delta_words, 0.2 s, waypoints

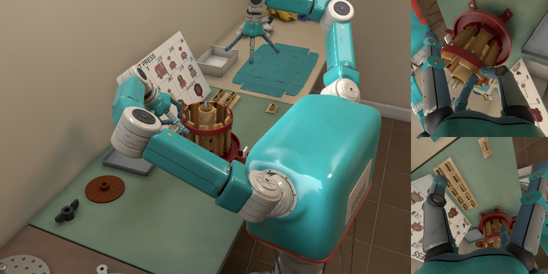R 173 691 1494, -1 100 0, -10 0 -100, 126, tips 0 -73 123, 96 0 109, 0 73 123, -93 0 111. L -94 766 1156, 53 80 28, -70 60 -39, 10, tips 0 9 122, 84 0 118, 0 -14 123, -81 0 119. Base. Camera 1760, 0 59 81, 100 0 0

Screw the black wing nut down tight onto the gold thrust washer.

R right 0t500500500i500500500m500500501r497500497 L left 27 up 18 near 19 tipnear 3 ccw 8 tipright 1 open 2t500502501i510500493m500501500r490500494 B500500500
